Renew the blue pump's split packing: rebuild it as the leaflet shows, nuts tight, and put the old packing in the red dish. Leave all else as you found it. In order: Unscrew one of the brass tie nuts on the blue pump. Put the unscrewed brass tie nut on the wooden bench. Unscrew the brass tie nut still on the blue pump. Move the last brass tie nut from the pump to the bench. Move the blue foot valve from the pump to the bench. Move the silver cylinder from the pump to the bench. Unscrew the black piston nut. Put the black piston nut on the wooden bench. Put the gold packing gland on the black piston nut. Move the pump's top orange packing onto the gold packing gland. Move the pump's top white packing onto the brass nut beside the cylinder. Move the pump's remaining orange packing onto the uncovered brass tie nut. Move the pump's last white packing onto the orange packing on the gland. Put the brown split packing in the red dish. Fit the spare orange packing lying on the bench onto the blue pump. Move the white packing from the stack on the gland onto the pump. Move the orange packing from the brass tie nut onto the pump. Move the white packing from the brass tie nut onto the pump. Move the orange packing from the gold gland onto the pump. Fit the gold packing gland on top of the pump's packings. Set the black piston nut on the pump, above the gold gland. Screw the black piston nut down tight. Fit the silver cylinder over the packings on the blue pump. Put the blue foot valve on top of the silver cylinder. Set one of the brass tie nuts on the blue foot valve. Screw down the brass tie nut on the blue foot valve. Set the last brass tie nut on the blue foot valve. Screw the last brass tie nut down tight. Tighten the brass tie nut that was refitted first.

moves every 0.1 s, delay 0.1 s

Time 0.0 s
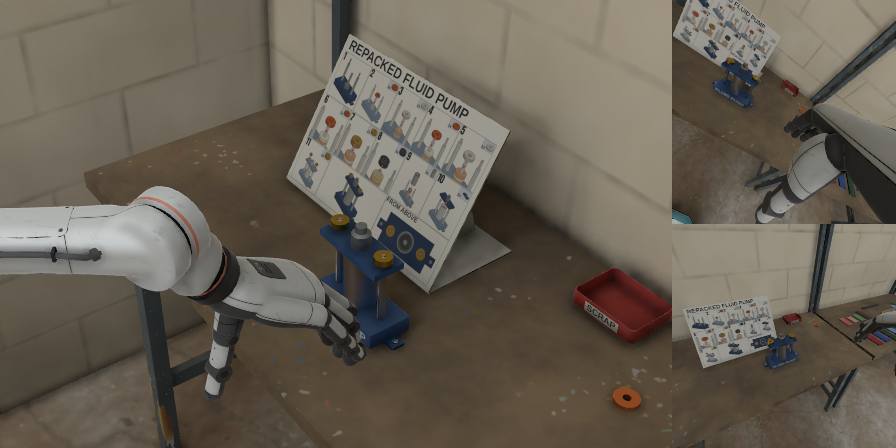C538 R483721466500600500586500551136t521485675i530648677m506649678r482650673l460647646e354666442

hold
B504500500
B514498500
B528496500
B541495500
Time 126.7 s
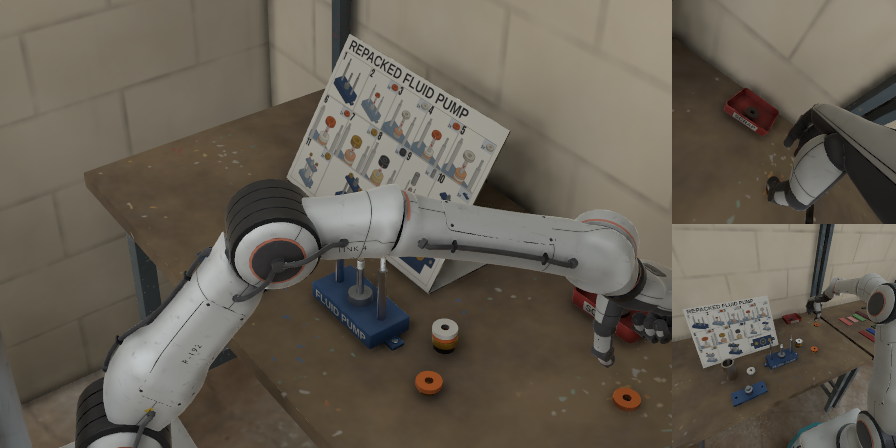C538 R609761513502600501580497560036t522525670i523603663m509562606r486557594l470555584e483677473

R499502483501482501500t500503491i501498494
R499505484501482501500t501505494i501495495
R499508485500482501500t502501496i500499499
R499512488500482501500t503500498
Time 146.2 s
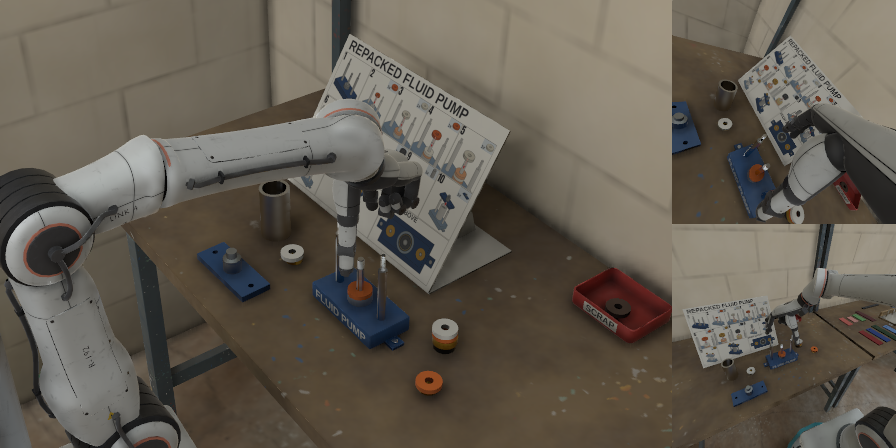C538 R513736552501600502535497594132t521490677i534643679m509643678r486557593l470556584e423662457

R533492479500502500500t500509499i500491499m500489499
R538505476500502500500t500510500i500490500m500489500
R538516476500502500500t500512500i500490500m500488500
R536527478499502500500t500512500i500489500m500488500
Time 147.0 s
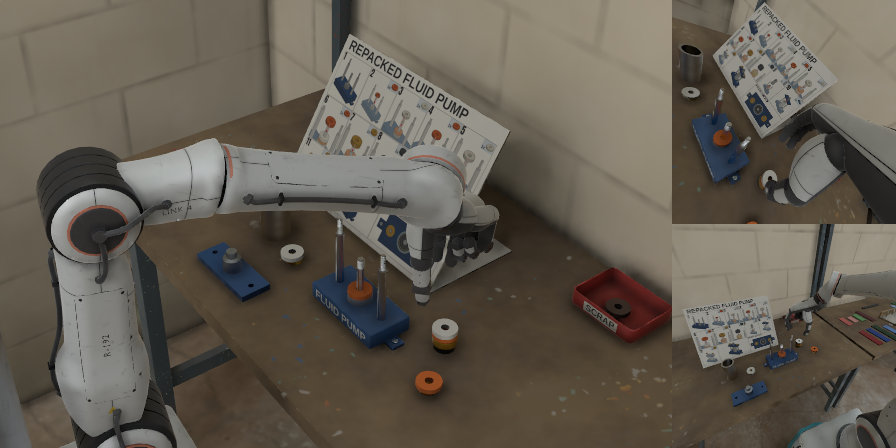C538 R540746535500600502540498592072t522520677i533615678m509612678r486557593l470556584e437661466

R507527494500502499500t500502500i500494500m500496500
R503519497t500502500i500497500
R500512499i500498500
R500506500t500507499i500496499m500497499r500500498l500500498
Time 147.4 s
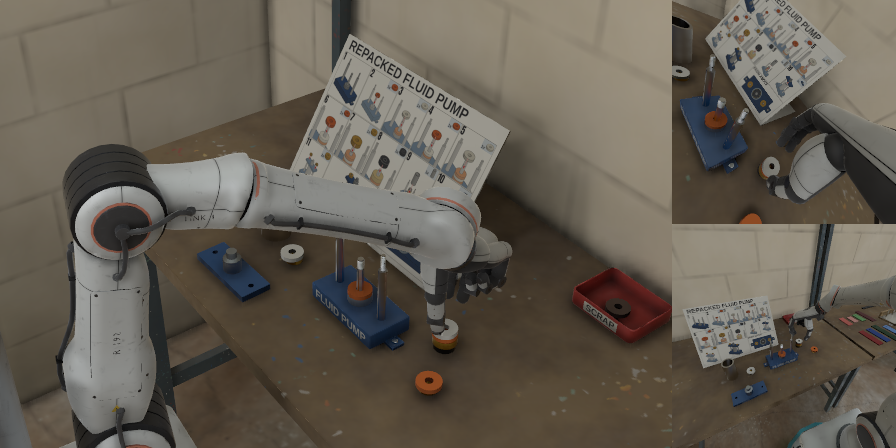C538 R544757532500600503542498591057t522526677i533604678m509605678r486557593l470556584e442661468

Rt500501500i500500499m500499500r500500501l500500501
Rt500501500i500501500m500501500r500500501l500500501
Rt500499500
hold
R499500499
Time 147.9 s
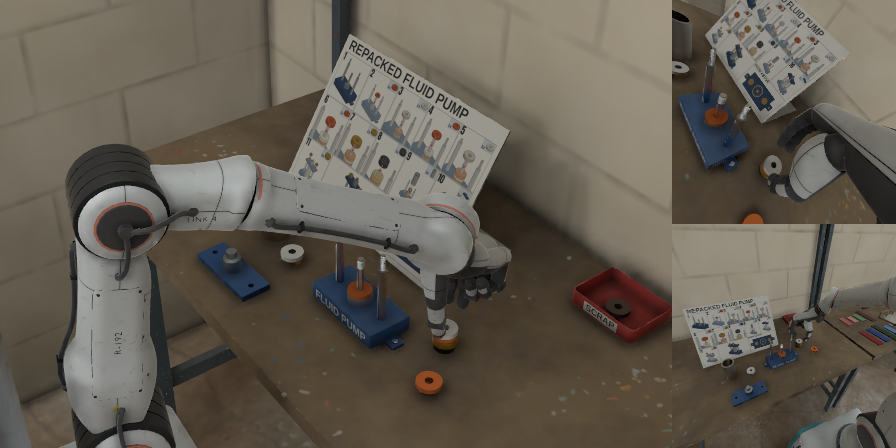C538 R544760532501600502542497591053t522530676i533603678m509604678r486557594l470556585e442661468

hold
hold
R499507499
R499514499
R499516499
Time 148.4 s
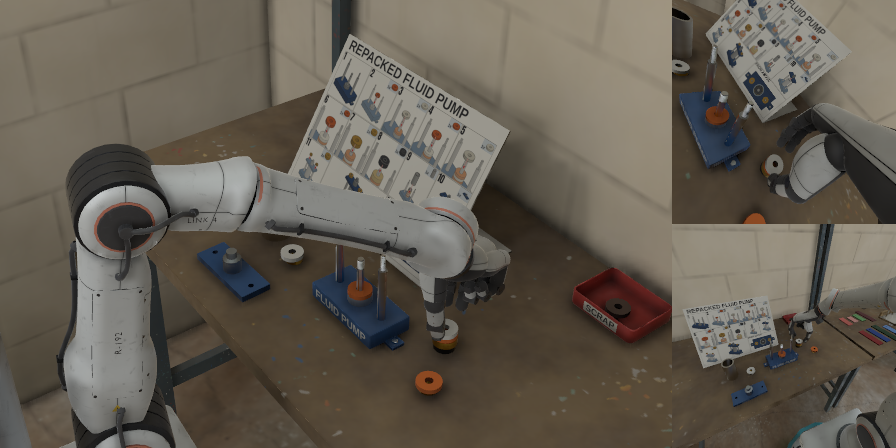C538 R544761532501600503542497591053t522530676i533603678m509604678r486557594l470556585e442661468

R500512499500500499500
R500507499
hold
hold
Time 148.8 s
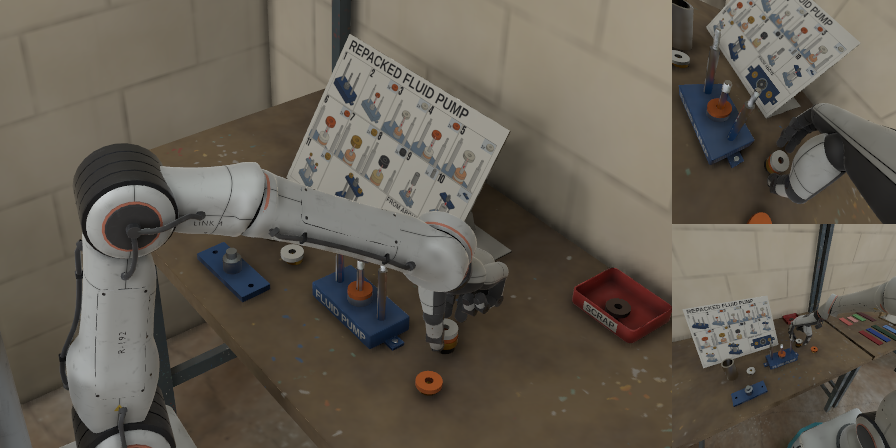C538 R544767532501600502542497591053t522530676i533603678m509604678r486557594l470556585e444662468

Rt500502500i500497500m500498500
Rt500505500i500495500m500495500
Ri500495500
Rt500504500i500495500m500495500
Rt500503500i500495500m500495500
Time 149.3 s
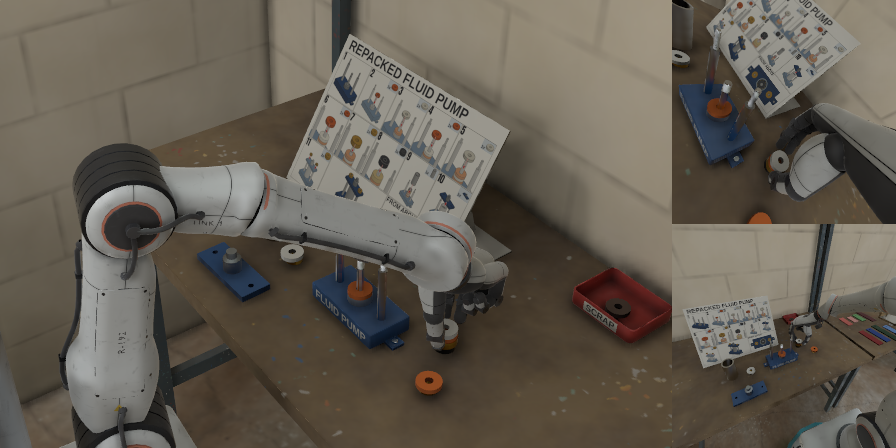C538 R544767532501600502542497591044t522534676i533598678m509600678r486557594l470556585e444662468

Rt500503500i500495500m500495500
Rt500503500i500495500m500495500
Rt499503500i500495500m500495500
Rt499500500i500498500m500495500
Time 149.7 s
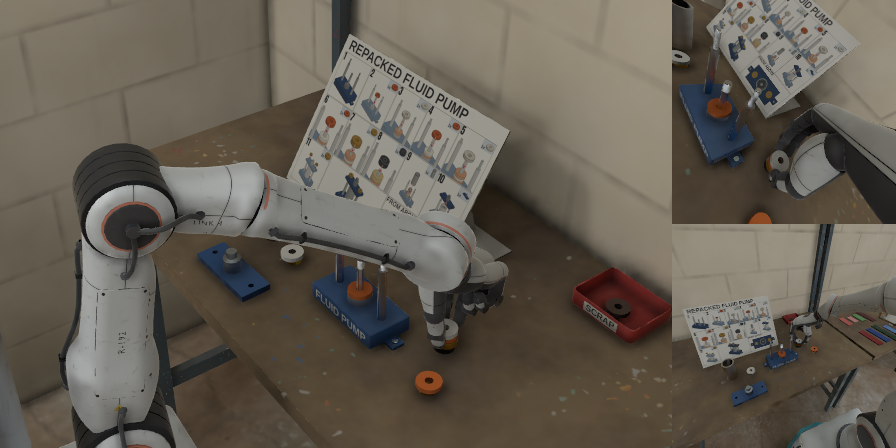C538 R544767532501600502542497591034t522537677i533592678m509593678r486557594l470556585e444662468

Rt500501500m500500499
Rt501506499i500498499m500499499r500500499l501500499
Rt501511498i500496499m500497499r500500496l501500496
R499497500t501512498i499495499m500495499
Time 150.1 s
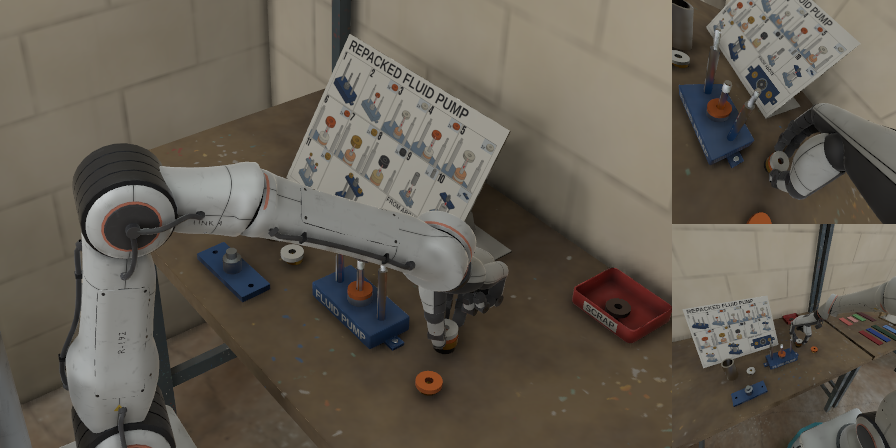C538 R544767532501600502542497591032t521538677i534591678m509592678r486557593l470556584e444662468

R498487500r500500496l501501496
R496474501500499500500t501511498i499493498m500493498r500500496l501501496
R491462505r500500496
R486455508500498500500r500501496l500501497
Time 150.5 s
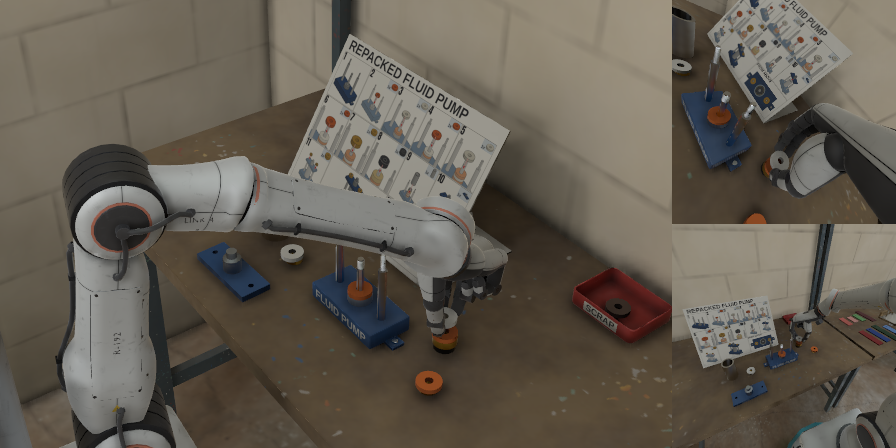C538 R543759533501600502542497591031t522539677i534590678m509591678r486557587l470557578e442661468

R480453511m499495498r500501496l500501497
R477456514500498501500
R474458516500498501500t501512497r499501497l500501497
R471463517500498501500
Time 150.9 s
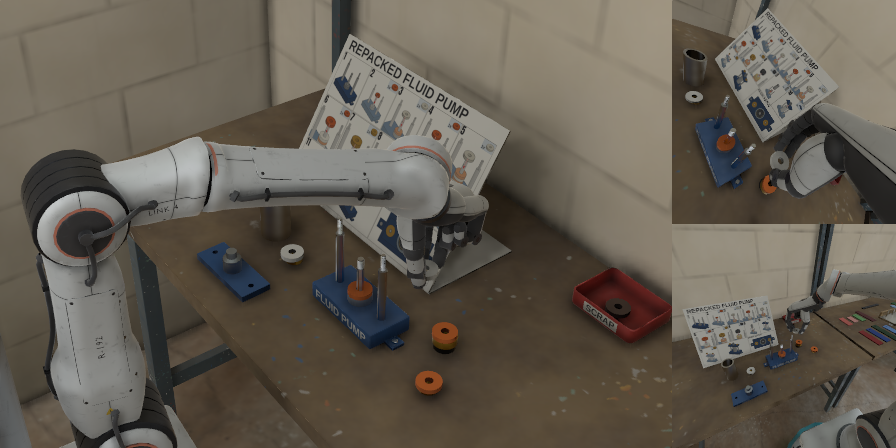C538 R534739538502600502539497592031t522538677i534590678m509591678r486558583l470558575e432661464

R464477521500498501500r499502498l500501498
R460493524500497501500
R461510523
R470521518501498500500r500502498
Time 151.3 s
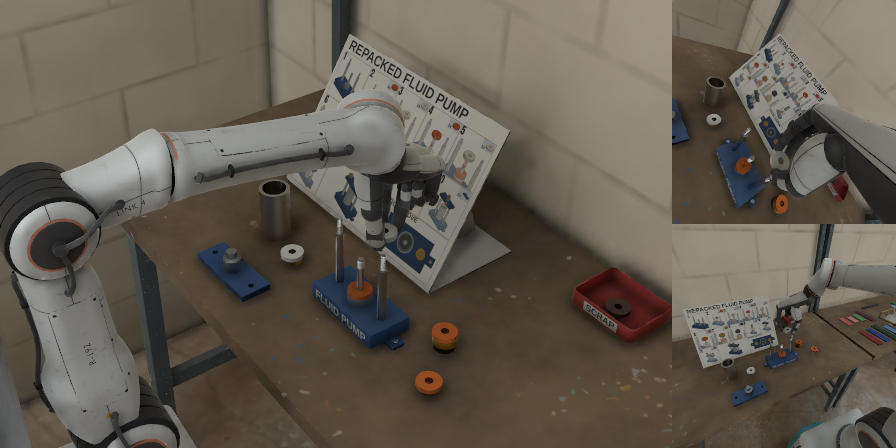C538 R518732548502600502536498593030t522539677i534590678m509591678r486560580l469559573e424662459

R483528511
R494528503501499501500
R499521499
R500513499
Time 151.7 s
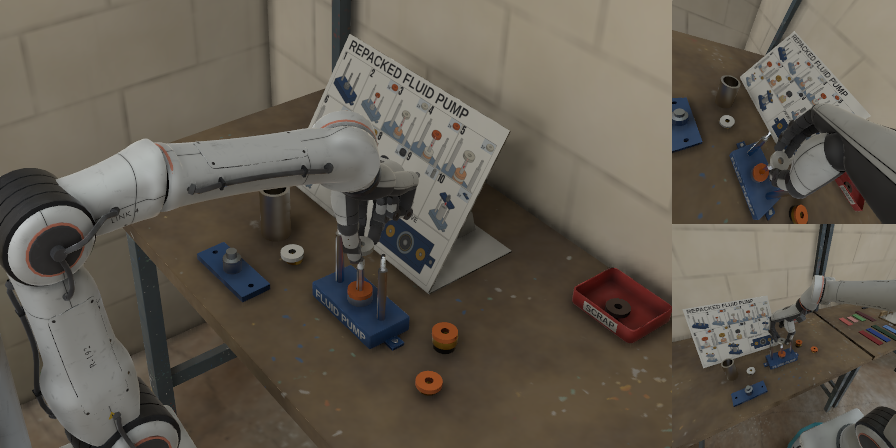C538 R512742553501600502535498594030t522539677i534590678m509591678r486561579l469559572e423662457

R501506499
hold
hold
hold
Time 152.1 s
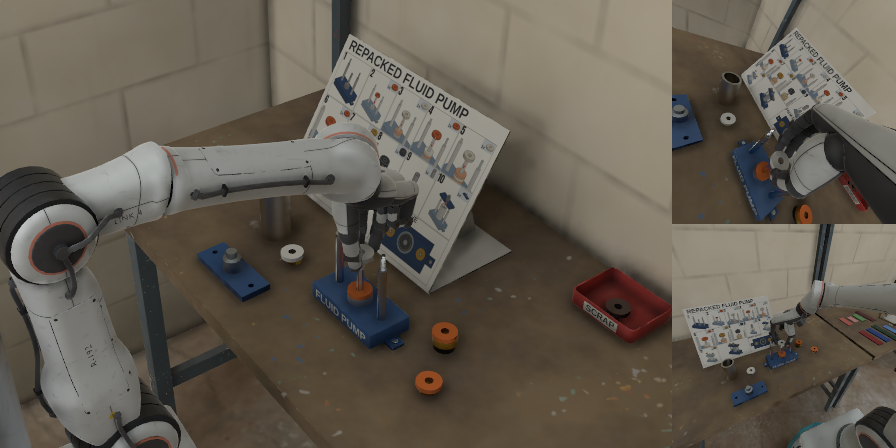C538 R512746552501600503534497594030t522539677i534590678m509591678r486561579l469559572e424662458

hold
R500500500
R499501500
R499502500
R500503499
R500504499
R500504499
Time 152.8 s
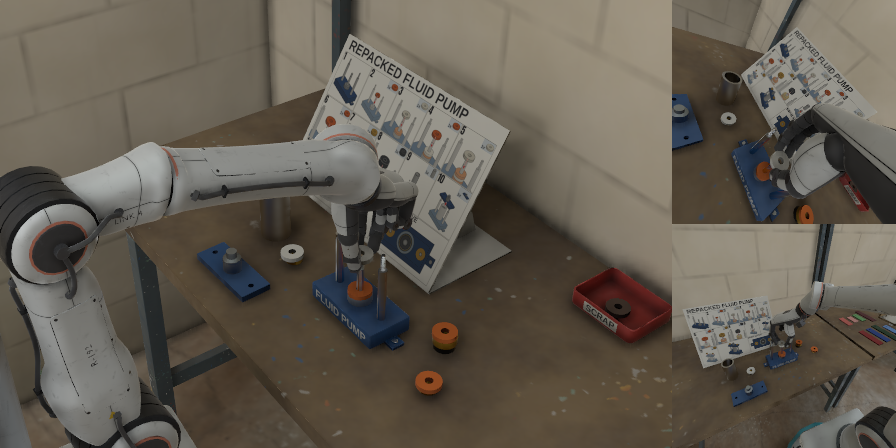C538 R512747553501600503534497594030t522539677i534590678m509591678r486561579l469559572e424662458

R500504500
R500504500
R500504499
R500504499
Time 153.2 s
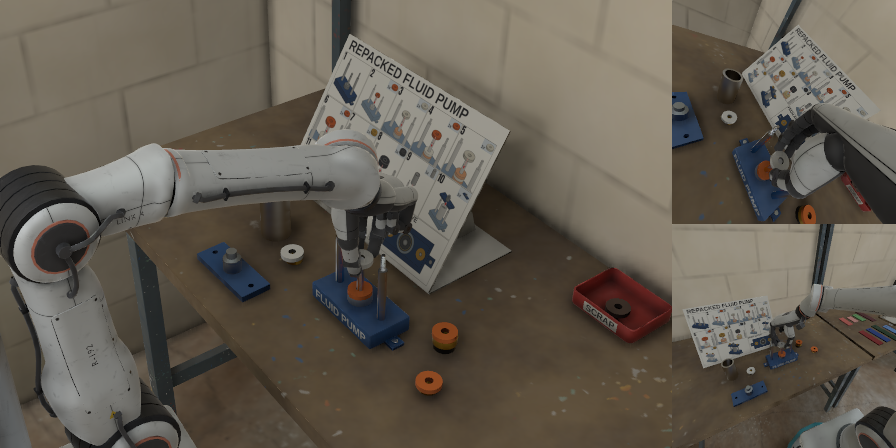C538 R512749553501600503534497594030t522539677i534590678m509591678r486561579l469559572e424662458

R500503499
hold
hold
hold
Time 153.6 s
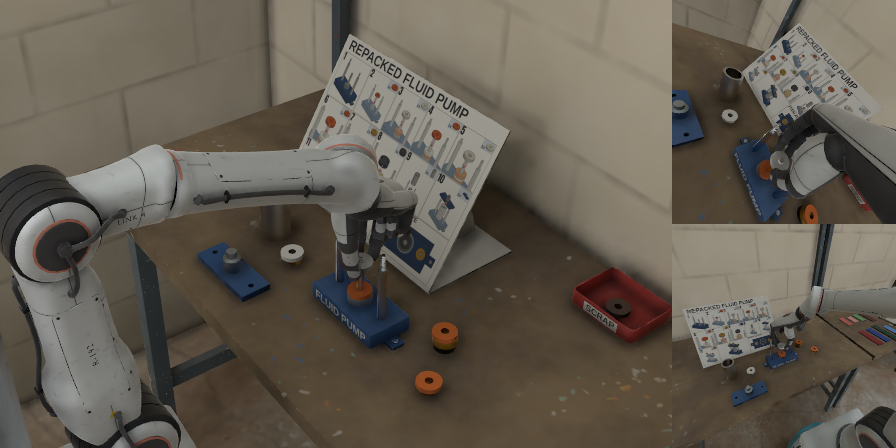C538 R512750553501600503535497594030t522539677i534590678m509591678r486561579l469559572e424662458

R500508499
R500517499
R500522500
R500521500
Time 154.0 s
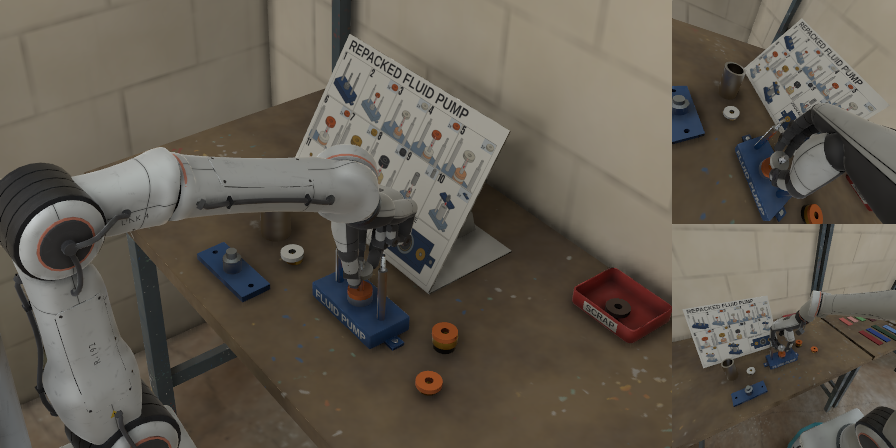C538 R512756553501600502534498594030t522539677i534590678m509591678r486561579l469559572e425661459

R500517499
R500512499
R500506499
hold
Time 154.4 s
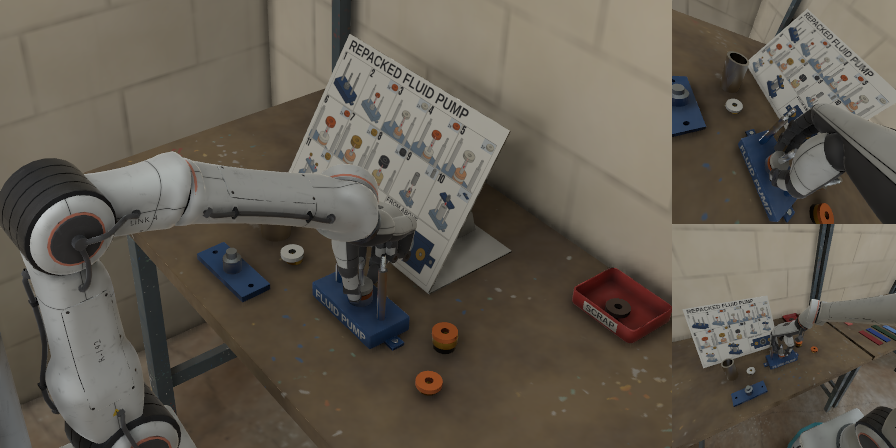C538 R512763553501600502534498594030t522539677i534590678m509591678r486561579l469559572e428661461

hold
Rt500506499i499497499m500497499
Rt500499500i500499500m500499500
R500499500i500501500m500501500
Rt500499500i500502500m500502500
Rt500499500i500503500m500503500
